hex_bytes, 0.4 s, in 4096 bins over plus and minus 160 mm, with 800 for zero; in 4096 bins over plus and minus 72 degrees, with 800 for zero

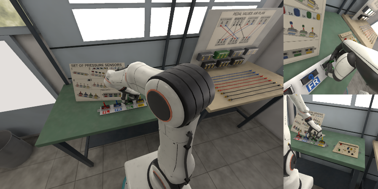R -97 588 526, -11 99 -9, 71 14 69, 4, tips 26 48 155, 26 83 157, 9 63 95, -14 59 85, -31 58 77. Base. Camera 1492, 0 70 72, 100 0 0

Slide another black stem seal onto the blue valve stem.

800800800800800800ED47F17F57FF7FA81B7FF8007F185E8017DC84C7F77FF822800800800
